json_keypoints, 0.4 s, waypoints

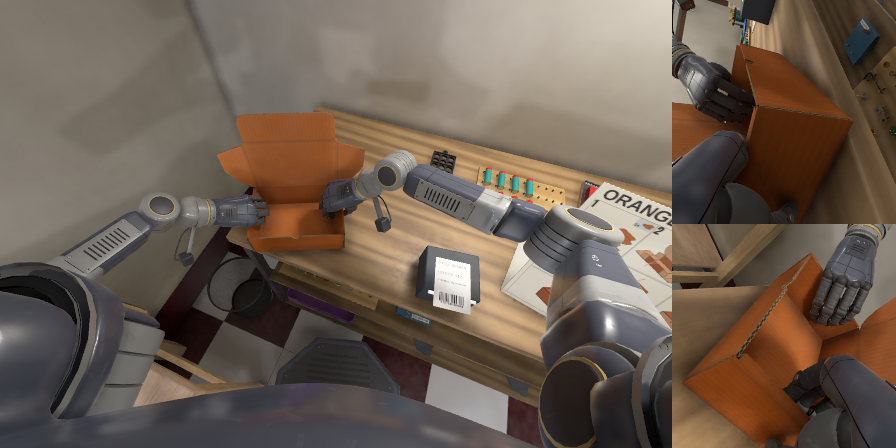R 487 38 36, 26 1 -97, -14 99 -2, 20, tips 15 31 124, 21 66 125, 4 65 126, -12 63 122, -27 64 109. L 459 265 27, 58 -6 -81, -3 100 -9, 4, tips 15 -42 121, 21 -61 125, 4 -61 125, -13 -61 122, -28 -61 109. Base. Head 6 59. Camera 98 6 631, 51 5 -86, 10 -99 0
{"right": {"points": [456.4, 36.1, 151.7, 490.2, 18.0, 36.3, 484.6, 57.3, 35.3], "thumb": [14.6, 30.9, 123.5], "index": [21.1, 66.0, 124.7], "middle": [3.9, 65.0, 125.6], "ring": [-12.5, 63.5, 121.7], "little": [-27.2, 63.7, 109.5]}, "left": {"points": [389.1, 271.6, 124.7, 458.3, 276.8, 26.0, 459.0, 252.9, 28.2], "thumb": [15.0, -41.9, 121.1], "index": [20.6, -60.8, 124.6], "middle": [4.3, -60.8, 125.0], "ring": [-12.6, -60.6, 121.8], "little": [-28.3, -61.2, 109.2]}, "base": [0.0, 0.0, 0.000], "head": [0.100, 1.032]}

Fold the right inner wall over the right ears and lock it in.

{"right": {"points": [455.2, 51.9, 149.3, 490.6, 20.7, 36.8, 485.5, 64.7, 31.8], "thumb": [14.6, 29.9, 122.5], "index": [21.2, 70.1, 124.7], "middle": [3.9, 69.0, 125.6], "ring": [-12.5, 68.4, 121.7], "little": [-27.2, 68.7, 109.5]}, "left": {"points": [390.4, 272.6, 120.2, 459.1, 275.9, 21.3, 459.8, 256.0, 23.2], "thumb": [17.8, -56.9, 114.4], "index": [20.3, -51.1, 121.4], "middle": [4.4, -56.7, 123.7], "ring": [-12.0, -58.6, 121.2], "little": [-28.7, -59.5, 109.5]}, "base": [0.0, 0.1, 0.000]}
